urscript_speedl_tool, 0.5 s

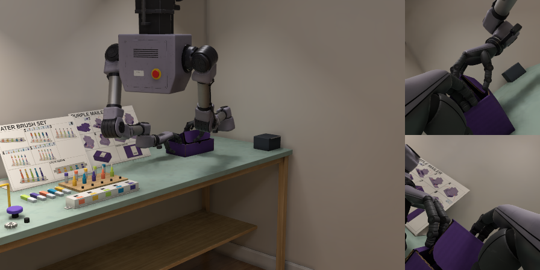R -63 582 2935, -62 74 26, -68 -67 29, 56, tips 17 11 125, 24 84 125, 5 81 125, -14 78 122, -34 77 110. L -139 635 2878, 52 69 50, -50 72 -48, 47, tips 15 -16 124, 23 -78 125, 5 -78 125, -14 -78 122, -35 -78 110. Base. Camera 693, 0 19 98, 100 0 0

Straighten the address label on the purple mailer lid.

speedl(in_tool([-0.055, -0.012, -0.013, -0.02, -0.01, 0.00]), a=5) # right
rq_move(92) # right
set_thumb([-0.002, -0.009, 0.000]) # right
set_index([0.001, 0.000, 0.000]) # right
set_middle([0.000, 0.001, 0.000]) # right
set_ring([0.000, 0.007, 0.000]) # right
set_little([-0.001, 0.007, 0.000]) # right
speedl(in_tool([0.000, 0.000, 0.000, 0.00, 0.00, 0.00]), a=5) # left
rq_move(170) # left
set_thumb([0.000, 0.000, 0.000]) # left
set_index([-0.002, -0.001, 0.000]) # left
set_middle([0.000, 0.000, 0.000]) # left
set_ring([0.000, 0.000, 0.000]) # left
set_little([0.000, 0.000, 0.000]) # left
set_base([0.000, 0.000, 0.000])
